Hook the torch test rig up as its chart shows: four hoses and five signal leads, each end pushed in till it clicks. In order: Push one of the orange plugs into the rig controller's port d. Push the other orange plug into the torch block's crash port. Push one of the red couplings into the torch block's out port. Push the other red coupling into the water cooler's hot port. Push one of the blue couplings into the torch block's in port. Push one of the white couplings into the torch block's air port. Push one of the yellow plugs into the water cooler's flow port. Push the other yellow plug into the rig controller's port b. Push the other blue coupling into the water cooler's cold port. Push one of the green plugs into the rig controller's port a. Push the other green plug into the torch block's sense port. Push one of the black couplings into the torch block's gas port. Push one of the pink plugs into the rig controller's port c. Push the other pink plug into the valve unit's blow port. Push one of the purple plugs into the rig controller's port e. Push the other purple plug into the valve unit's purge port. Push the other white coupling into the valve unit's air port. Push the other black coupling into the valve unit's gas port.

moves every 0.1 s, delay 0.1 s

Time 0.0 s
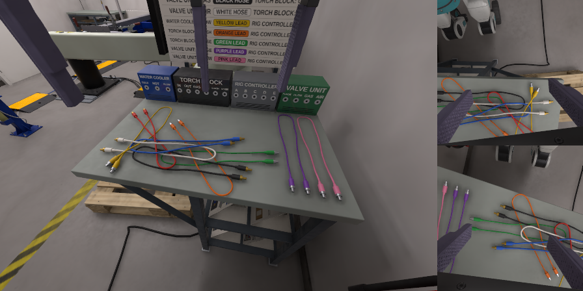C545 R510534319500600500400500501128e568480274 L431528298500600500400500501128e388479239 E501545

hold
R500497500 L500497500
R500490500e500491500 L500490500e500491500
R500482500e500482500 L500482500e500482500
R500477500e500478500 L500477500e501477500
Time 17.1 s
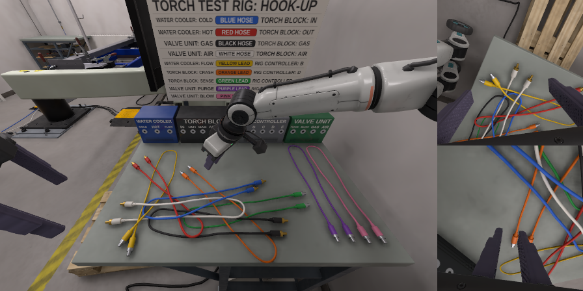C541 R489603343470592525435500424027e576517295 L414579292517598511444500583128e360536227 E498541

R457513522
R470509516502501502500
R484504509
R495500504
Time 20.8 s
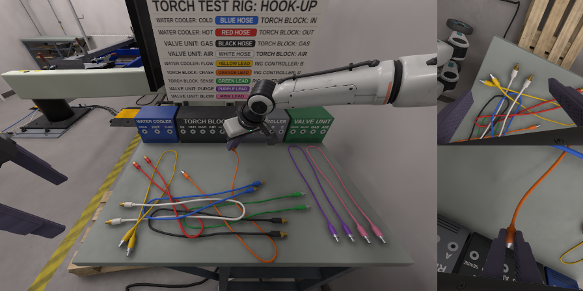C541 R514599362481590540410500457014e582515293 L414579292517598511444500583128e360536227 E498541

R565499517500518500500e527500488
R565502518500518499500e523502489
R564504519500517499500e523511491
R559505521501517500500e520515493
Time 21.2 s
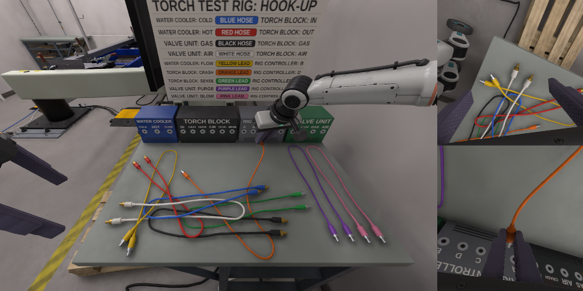C541 R545599370494590543401500486014e597516286 L414579292517598511444500583128e360536227 E498541

R543510526501513500500
R524514530501508499500
R508514530501504499500
R502512526501502499500
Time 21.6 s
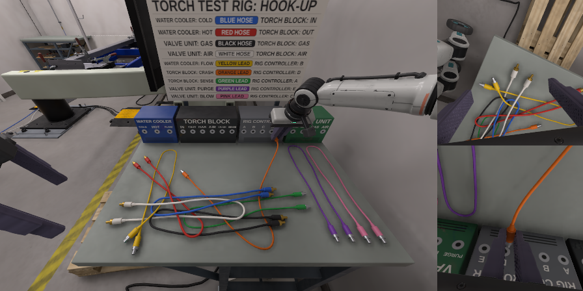C541 R558603380500590544400500499014e597521288 L414579292517598511444500583128e360536227 E498541

R500506515
hold
hold
hold
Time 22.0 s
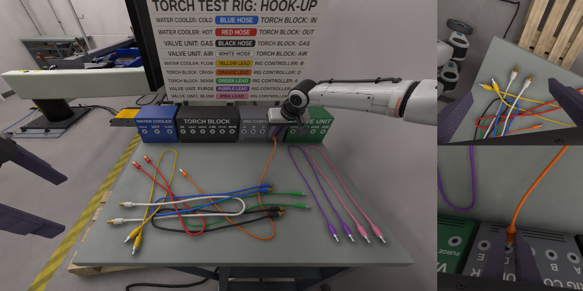C541 R558606386501589545400501500014e592525292 L414579292517598511444500583128e360536227 E498541

R500501500
hold
hold
hold
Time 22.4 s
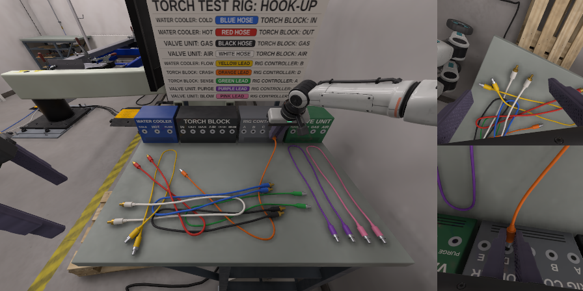C541 R558606386501589545400501500014e592526291 L414579292517598511444500583128e360536227 E498541

hold
hold
hold
hold
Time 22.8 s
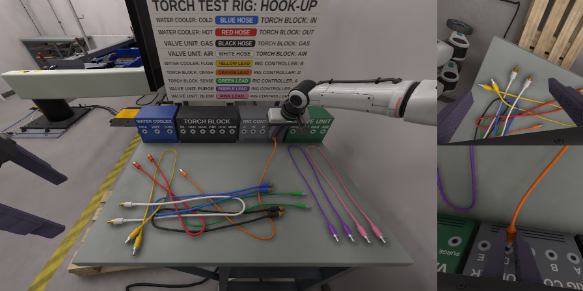C541 R558606386501589545400501500014e592526291 L414579292517598511444500583128e360536227 E498541

hold
hold
hold
hold
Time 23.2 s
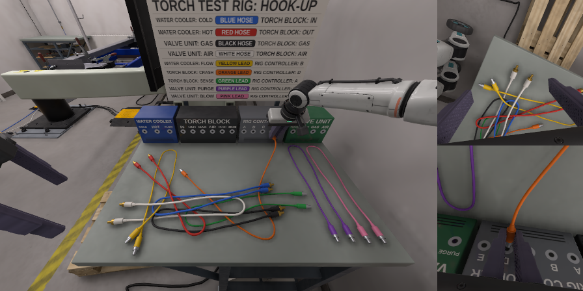C541 R558606386501589545400501500014e592526292 L414579292517598511444500583128e360536227 E498541

hold
R501500502
R502500504
R501500505
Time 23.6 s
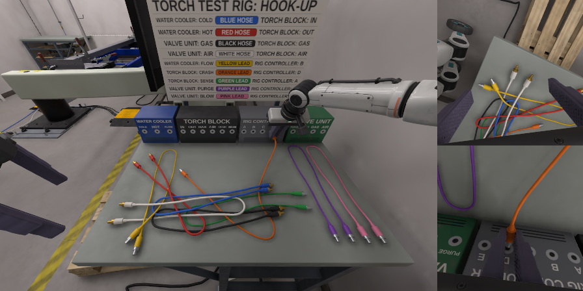C541 R558606386501589545400501500014e592526292 L414579292517598511444500583128e360536227 E498541

R500500505501501500500
R500500505
R501500506
R500500506
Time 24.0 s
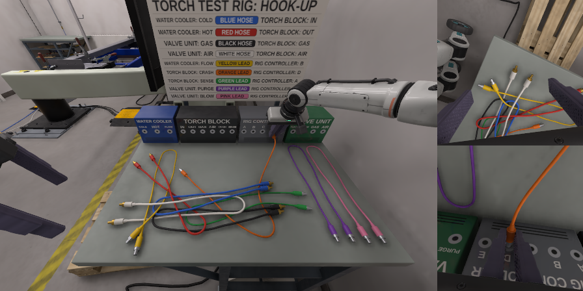C541 R559606388501589545400501501014e590527293 L414579292517598511444500583128e360536227 E498541

R500500507
R500500508
R500500509
R501500510
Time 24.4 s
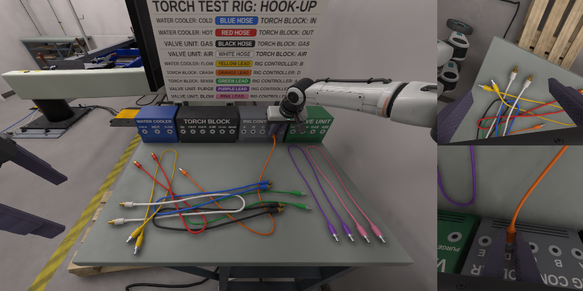C541 R558606390501590544400501501014e588528294 L414579292517598511444500583128e360537228 E498541

R501500512
R501500513
R500501512
R501501514
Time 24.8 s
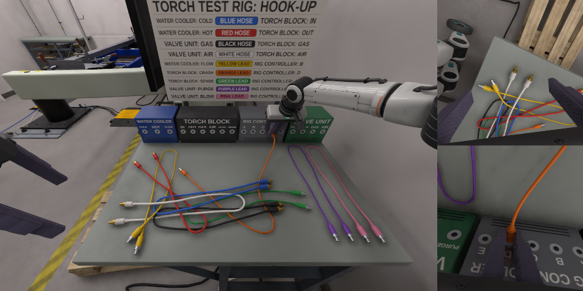C541 R558606391501590543400501501014e587529295 L414579292517598511444500583128e360537228 E498541

R501501516
R500503502500500500500
hold
hold
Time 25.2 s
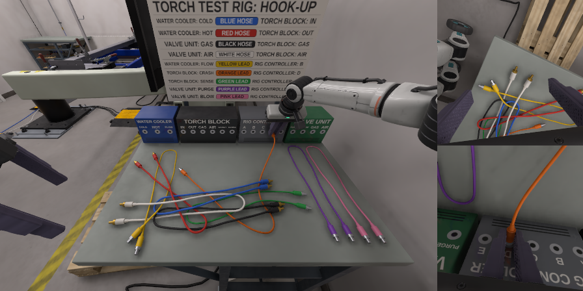C541 R559606391501591542400501501014e586529295 L414579292517598511444500583128e360536227 E498541

hold
hold
hold
R500503501
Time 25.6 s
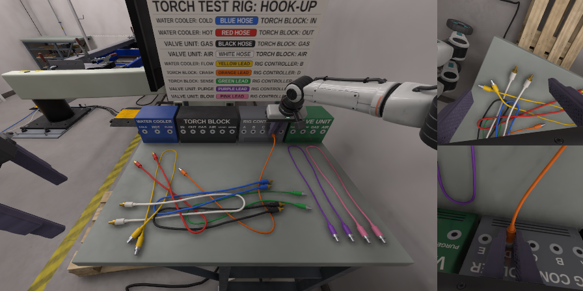C541 R559606391501591542400501501014e586529295 L414579292517598511444500583128e360537227 E498541

R500503499
hold
hold
hold
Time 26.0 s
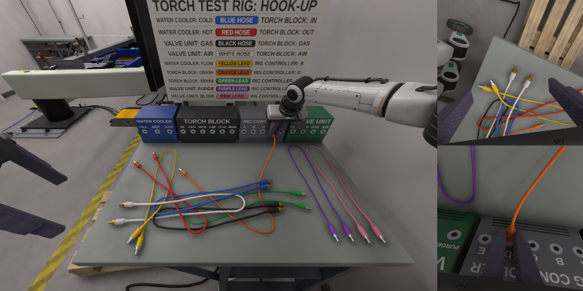C541 R559606390501590543400501501014e587529294 L414579292517598511444500583128e360536227 E498541

hold
hold
hold
hold
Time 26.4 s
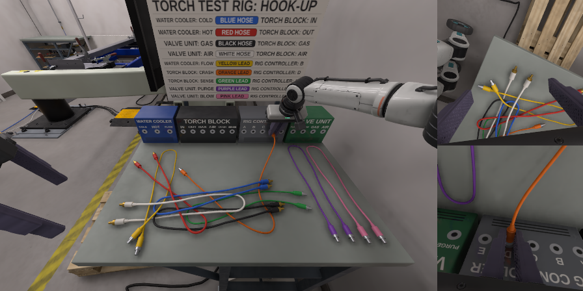C541 R559606390501590543400501501014e587529294 L414579292517598511444500583128e360536227 E498541

hold
hold
hold
hold
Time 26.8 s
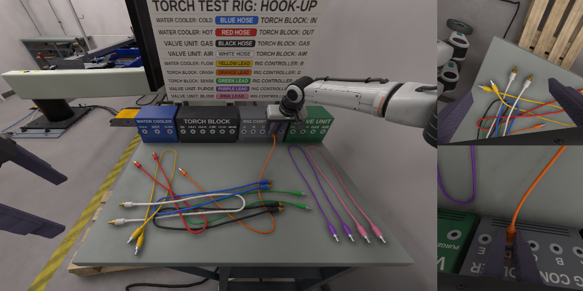C541 R559606390501590543400501501014e587529294 L414579292517598511444500583128e360536227 E498541

R500503498499500500514
hold
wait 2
R500502499
hold
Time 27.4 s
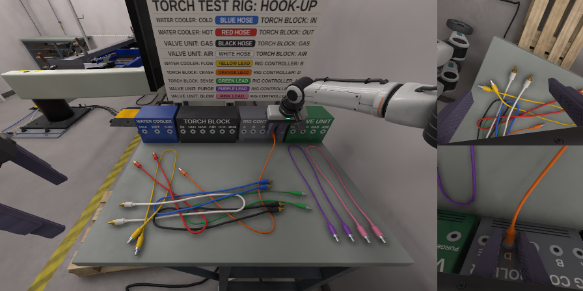C541 R559606390501590543400501501028e587529294 L414579292517598511444500583128e360536227 E498541

hold
R499491496
R499476489
R487471481500496500500
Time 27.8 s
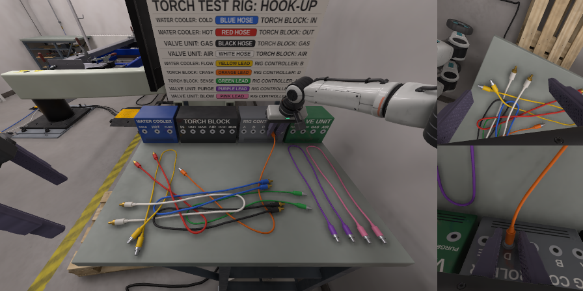C541 R558605389501591542400501501028e588528294 L414579292517598511444500583128e360536227 E498541

R468478476501491500500e508480492
R452490475501487500500e500485496
R444499476501484500500e494493501
R440503477501483501500e489496504
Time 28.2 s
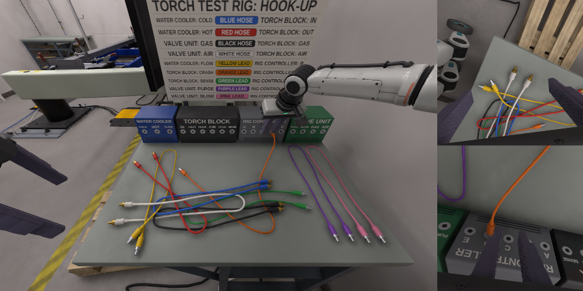C541 R546595380496590544401501490028e591520291 L414579292517598511444500583128e360536227 E498541

R439503477501483501500e486497505
R439503476501483501500e484499506
R440503476501483501500e482501507
R440503477502483501500e478501508
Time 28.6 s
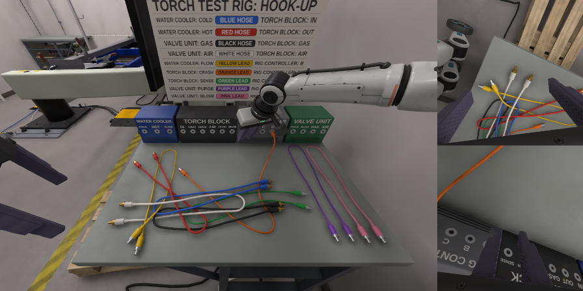C541 R517597369483589543408501462028e583519294 L414579292517598511444500583128e360536227 E498541

R440504476502483502500e477503508
R440505476501485502500e473504508
R440506477501486501500e468505508
R441506477501488501500e465506507
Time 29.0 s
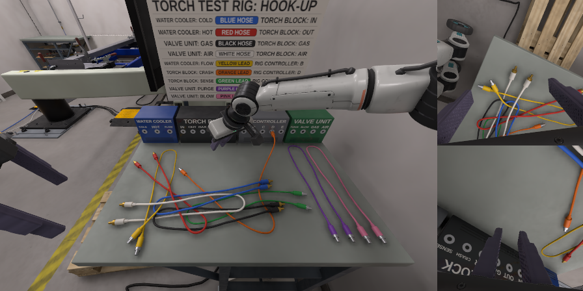C541 R494599360473588540418500443028e575520296 L414579292517598511444500583128e360536227 E498541

R442507477501489501500e465507505
R450507480500491501500e467506503
R462505486500494501500e473507502
R478503492500497501500e485506501
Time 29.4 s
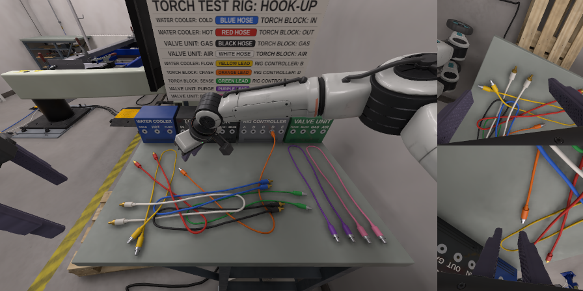C541 R469602350466587536428500430028e559522299 L414579292517598511444500583128e360536227 E498541

R491501496e495502500
hold
hold
hold
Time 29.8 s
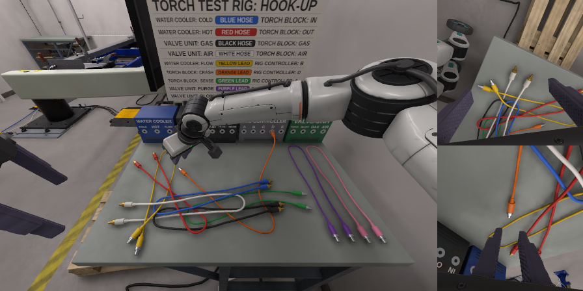C541 R463602348464587535430500428028e555523299 L414579292517598511444500583128e360536227 E498541

hold
R501514501
R502529502501500500500
R501536502
R501535502e495518502
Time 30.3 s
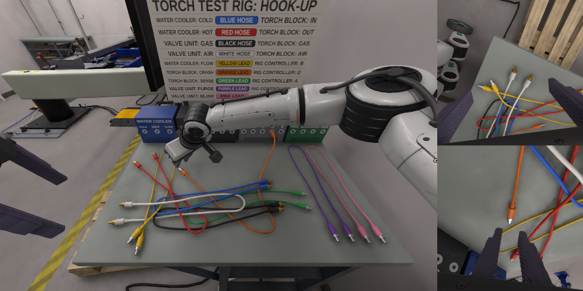C541 R463608349464587535430500428028e555527300 L414579292517598511444500583128e360536227 E498541

R500528501e494513501
R500518500
R500508500
hold
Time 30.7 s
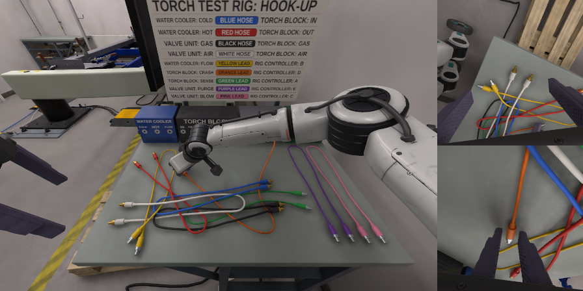C541 R464620349464586535430500428028e553533300 L414579292517598511444500583128e360536227 E498541

hold
R500500500500500500473
hold
hold
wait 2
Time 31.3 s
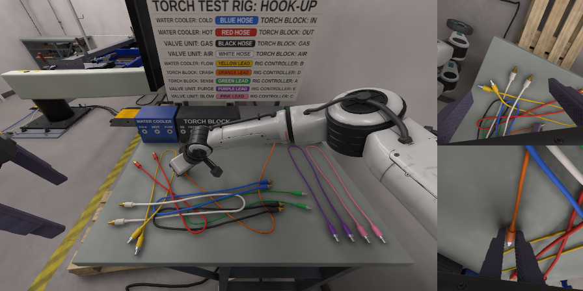C541 R464621349464586535430500428014e552534300 L414579292517598511444500583128e360536227 E498541

hold
hold
hold
hold
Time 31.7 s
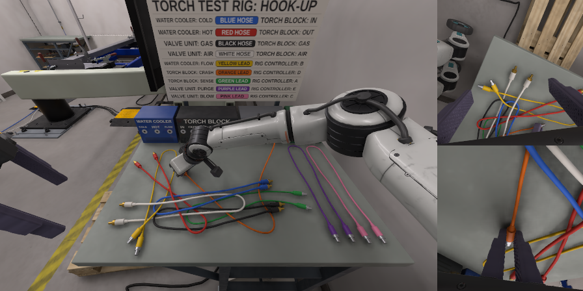C541 R464621349464586535430500428013e552534300 L414579292517598511444500583128e360536227 E498541

hold
hold
hold
hold
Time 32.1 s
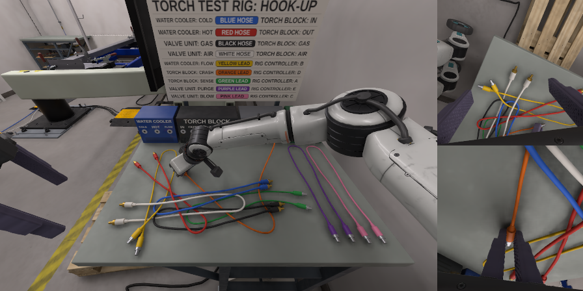C541 R464621349464586535430500428013e552534300 L414579292517598511444500583128e360536227 E498541

R501482500
R501463501
R506450504499503500500e509472497
R514447508499508501500e513468495
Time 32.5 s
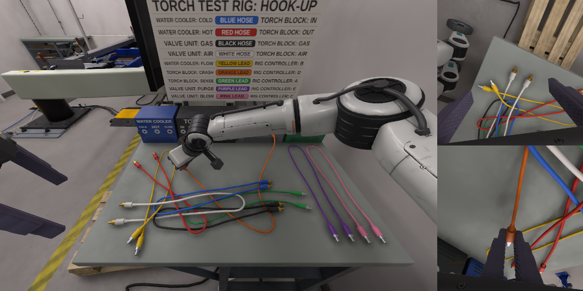C541 R464611349464586536430500429013e554530300 L414579292517598511444500583128e360536227 E498541

R530457519498517503500e520474495
R544474529498526504500
R552490535498530505500
R554500536498531505500
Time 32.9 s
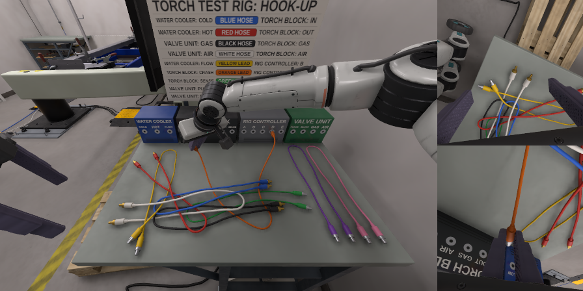C541 R482595361474586544409494458013e564518298 L414579292517598511444500583128e360536227 E498541

R552509536499530505500e513502499
R546516535500528505500e506506501
R531518535501520503500e497512503
R516517534501510501500
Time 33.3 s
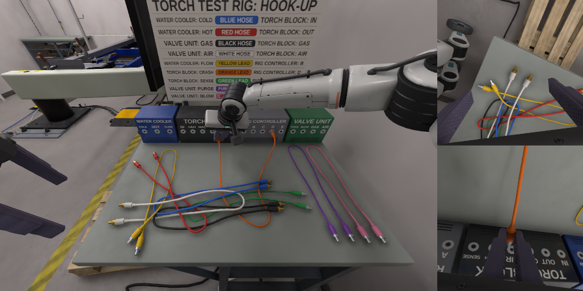C541 R501600376487585551401487496013e567522298 L414579292517598511444500583128e360536227 E498541

R505515530501504500500
R501512524501502500500
R499506513
R499502504
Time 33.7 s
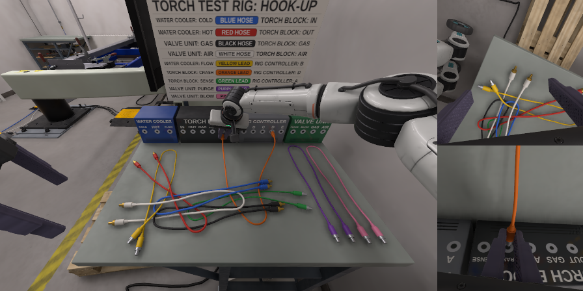C541 R503606386489585552401487500013e563528300 L414579292517598511444500583128e360536227 E498541

hold
R500500500
hold
hold
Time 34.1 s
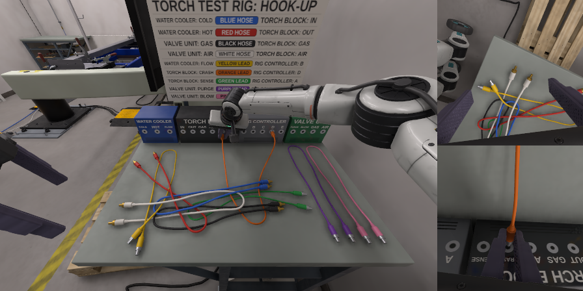C541 R503606386489584553401487500013e562529300 L414579292517598511444500583128e360536227 E498541

hold
hold
hold
hold
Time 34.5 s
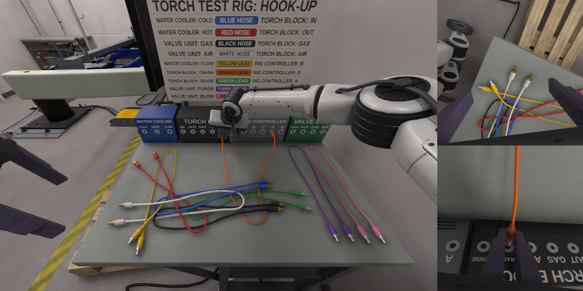C541 R503606386489584553401487500013e562529300 L414579292517598511444500583128e360536227 E498541

hold
hold
hold
hold
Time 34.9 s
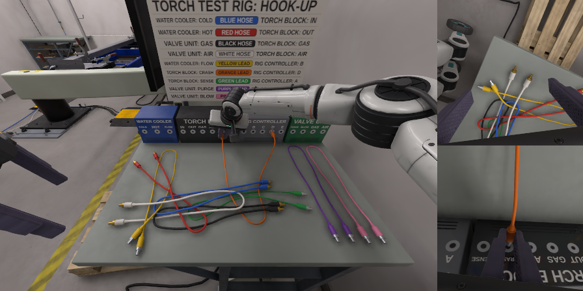C541 R503606386489584553401487500013e562529300 L414579292517598511444500583128e360536227 E498541

hold
hold
hold
hold
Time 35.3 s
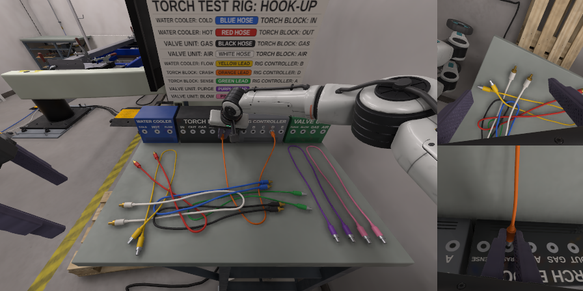C541 R503606386489584553401487500013e562529300 L414579292517598511444500583128e360536227 E498541

R500500503
R500500505
R500500505
R500500505
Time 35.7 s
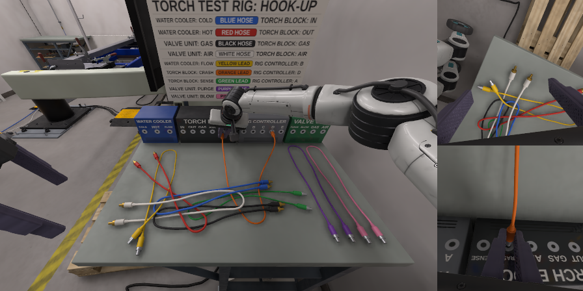C541 R503606388489584553401487500013e561530300 L414579292517598511444500583128e360536227 E498541

R500500505
R500500506
R500500507
R500500508501500501500
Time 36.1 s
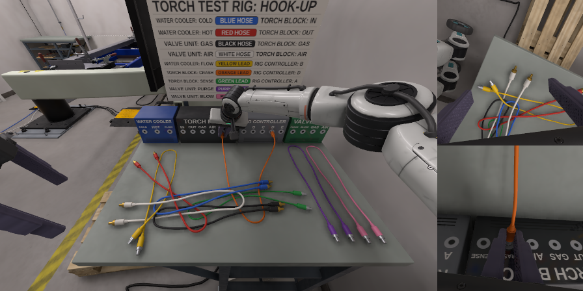C541 R503606390489585552401487500013e559531300 L414579292517598511444500583128e360537227 E498541

R500500508
R500500510
R500500512
R500500513
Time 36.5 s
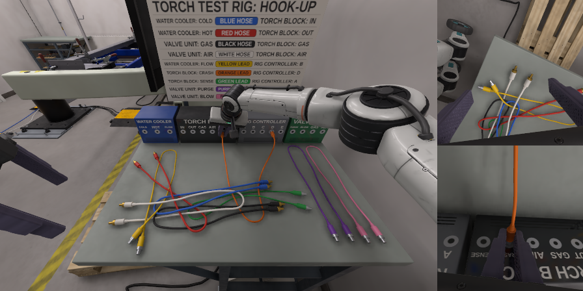C541 R503606391488585551401486500013e558533301 L414579292517598511444500583128e360537227 E498541

R500500512
R500500514
R500501516
R500502502501500500500
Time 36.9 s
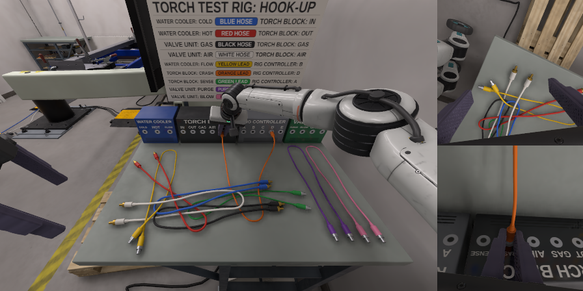C541 R502606392489586550401486501013e556534301 L414579292517598512444500583128e360537228 E498541

R500501502502500500500
hold
hold
hold
